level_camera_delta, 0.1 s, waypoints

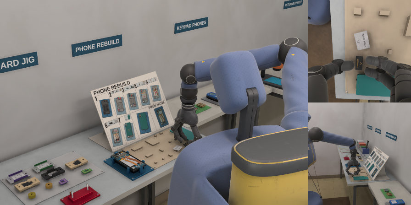R 161 913 1637, 0 100 0, -69 0 73, 24, tips 0 -24 159, 15 23 160, -15 23 160. Base. Camera 935, 0 40 92, 100 -1 0

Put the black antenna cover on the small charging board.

R500505500500499500501t500500500i500501501m500500500 B500501500
